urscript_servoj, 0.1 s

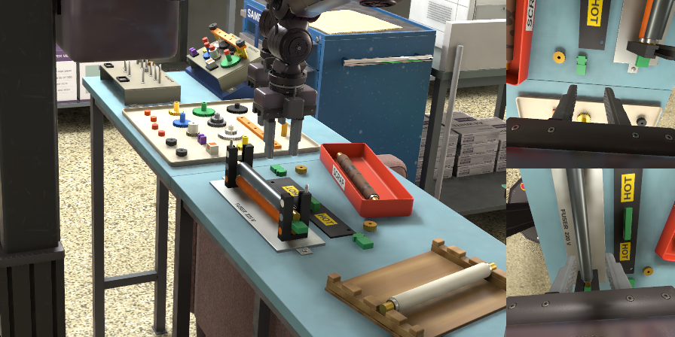R joints 90 18 -111 108 -70 -7 89, 371 -29 141, 0 0 -100, 100 0 0, 41. L joints 93 39 -117 101 -64 -2 60, 455 184 125, 0 0 -100, -100 0 0, 38. Torso joints 931. Base. Camera -332 -1357 706, 41 83 -37, 91 -41 6
servoj([1.5650, 0.3140, -1.9296, 1.8853, -1.2241, -0.1185, 1.5498]) # right
rq_move(161) # right
servoj([1.6208, 0.6841, -2.0475, 1.7588, -1.1244, -0.0424, 1.0527]) # left
rq_move(168) # left
set_torso([0.931])
set_base([0.000, 0.000, 0.0000])

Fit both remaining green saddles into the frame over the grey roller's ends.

servoj([1.6027, 0.4383, -1.9618, 1.8882, -1.2006, -0.0886, 1.4270]) # right
rq_move(168) # right
servoj([1.5449, 0.6194, -2.0863, 1.6125, -1.0380, -0.0463, 0.9837]) # left
set_torso([0.930])
set_base([0.000, 0.000, 0.0001])
